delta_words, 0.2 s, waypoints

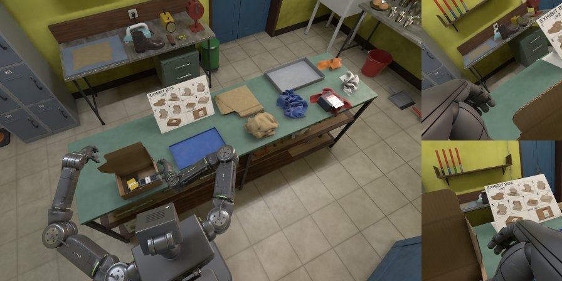R -315 1162 549, -78 59 21, 18 -11 98, 49, tips 13 9 105, 17 70 106, 3 70 105, -11 71 102, -22 69 93. L -603 1037 556, 15 98 13, 42 5 -91, 54, tips 13 -6 104, 18 -72 105, 3 -73 105, -10 -73 102, -22 -74 91. Base. Camera 2177, -1 85 53, 100 1 0

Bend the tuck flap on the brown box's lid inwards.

R left 2 up 2 away 9 cw 3 tipleft 4 open 1t500499500i500500500m500501500r500501500l499503499 L right 52 up 4 away 26 tipaway 0 close 3t500498500i500501500m500501500r500500500l500501500 B500500500
